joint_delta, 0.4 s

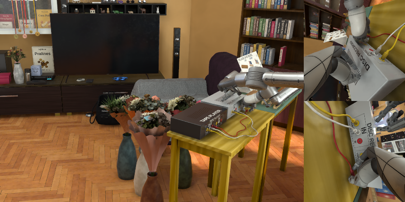R joints 48 59 -80 105 8 -63 50, 673 -320 15, 24 -52 -82, 91 42 0, 11, tips 15 31 134, 16 70 135, 7 47 80, -11 44 71. L joints 85 13 -100 44 -42 22 91, 778 -174 113, 57 -6 -82, 11 99 0, 7, tips 16 -34 134, 17 -67 136, 6 -47 80, -11 -44 71. Torso joints 705. Base. Camera 9 1738 795, 54 -77 -33, -82 -58 1

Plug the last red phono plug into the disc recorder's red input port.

R500500500499500501500495t500504501i500497501m500500500r500500499 L500500500500500500500499t500500500i500500500m500500500r500500499 B500500500
